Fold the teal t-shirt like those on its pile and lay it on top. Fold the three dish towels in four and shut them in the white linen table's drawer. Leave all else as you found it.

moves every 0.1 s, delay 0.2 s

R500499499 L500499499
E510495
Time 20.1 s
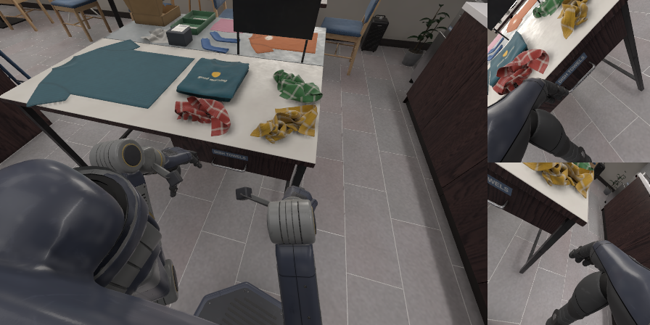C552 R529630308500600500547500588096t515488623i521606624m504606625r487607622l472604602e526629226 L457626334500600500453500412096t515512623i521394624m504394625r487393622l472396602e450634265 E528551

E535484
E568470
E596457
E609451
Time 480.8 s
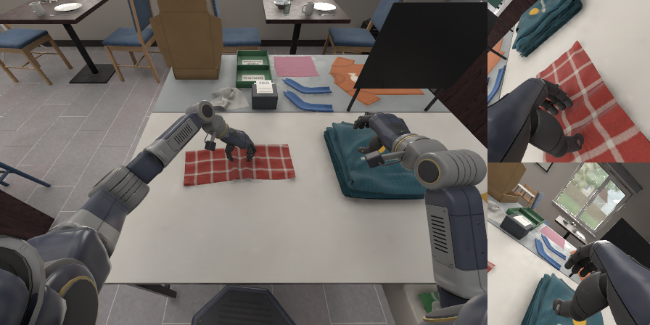C553 R582603352498587550495450587052t515513624i521580625m504580625r487581622l472583609e599618243 L495650371501600500400501492048t515483624i521421625m504418625r487420622l472419610e430601305 E505552

Li500498500
hold
hold
L499503499
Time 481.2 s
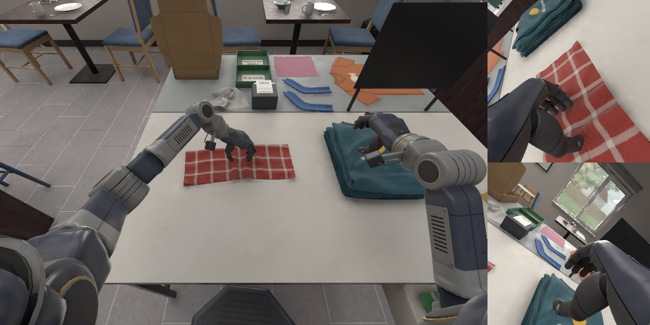C553 R582603352498587550495450587052t515513624i521580625m504580625r487581622l472583609e599618243 L495650371501600500400501492049t515485624i521421625m504421625r487421622l472418609e430601305 E505552

L499508499
L500511499
L500510499
L499505499
L499501499
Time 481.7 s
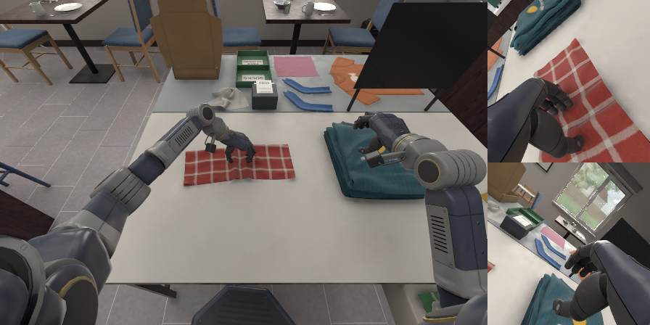C553 R582603352498587550495450587052t515513624i521580625m504580625r487581622l472583609e599618243 L495653371501600500400501492049t515485624i521421625m504421625r487421622l472418609e431602305 E505552

hold
Lm499501500
Lt500498500i500502500m499503500r500502500l500502500
Lt501492499i500504500m500502500r500506500l500506500
Lt501483497i500508499m500504499
Lt502478496i500511499m500505499r500505500l500505500
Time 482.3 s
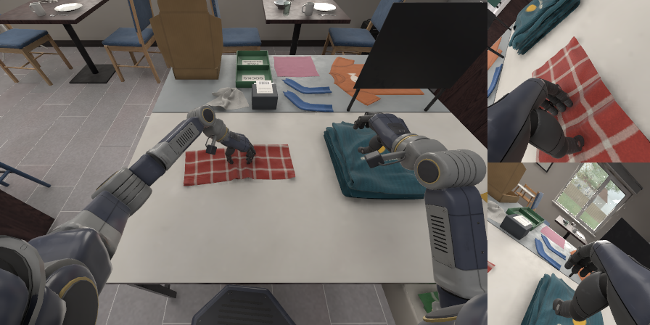C553 R582603352497587550495450586052t515513624i521580625m504580625r487581622l472583609e599618243 L496654371501600500400501492048t515485624i521421625m504422625r487421622l472419609e431602305 E505552

Lt501483496i500510498m500506499r500504500l500504500
Lt500492499i500507499m500505500r500505500l500505500
Lt500499501r500505500l500505500
Lt499505502i500500501r500502500l500502500
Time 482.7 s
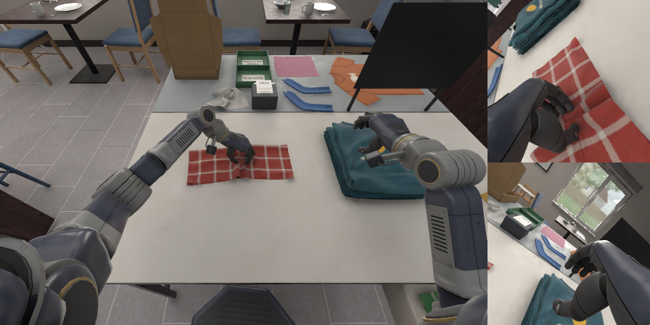C553 R582603352497587550495450587052t515513624i521580625m504580625r487581622l472583609e599618243 L496654371501600500400501492021t516465621i521431624m504427624r487428622l472426609e431602305 E505552

Lt499509503i500498501m500500501r500499500l500499500
Lt499512503i500497501r500498500l500498500
Lt499508502i500499501m500502501r500501500l500501500
Lt500499500i500501500m500501500r500505500l500504500
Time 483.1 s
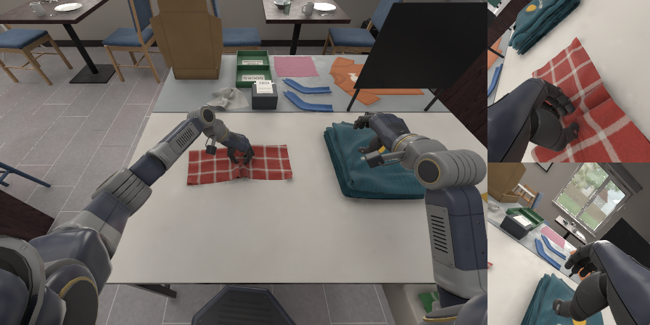C553 R582603352498587550495450586052t515513624i521580625m504580625r487581622l472583609e599618243 L496654371501600500400501492020t516467622i521433624m504430624r487431622l472429609e431602305 E505552

Lt501492498i500504499m500501499
Lt501489498i500505499m500502499l500504500
Lt500494499m500501500
Lt500499500i500501500r500501500
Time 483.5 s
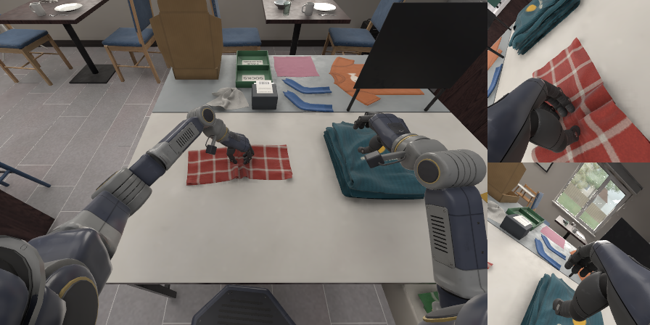C553 R582603352497587550495450586052t515513624i521580625m504580625r487581622l472583609e599618243 L496654371501600500400501492023t515470623i521432625m504431625r487433622l472431609e431602305 E505552

Lt500502500r500502500l500501500
Lt500503501l500501500
Li500499500
Lt499503502i500499501
Lt499504502
Lt499505501i500499501m500499501r500499500
Lt500507501i500497500m500498501r500496500l500496500
Lt500510501i500496500m500497500r500493500l500493500
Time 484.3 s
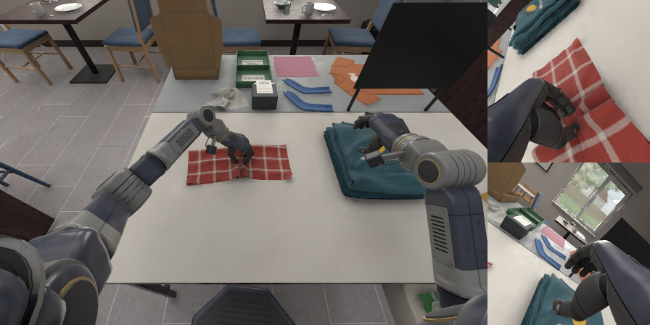C553 R582603352497587550495450586052t515513624i521580625m504580625r487581622l472583609e599618243 L496654371501600500400501492017t515466623i521434625m504432625r487437622l472435609e431602305 E505552

Lt500510501i500495500r500493500l500493500
Lt500510501
Lt500509500i501497500
Lt500508500
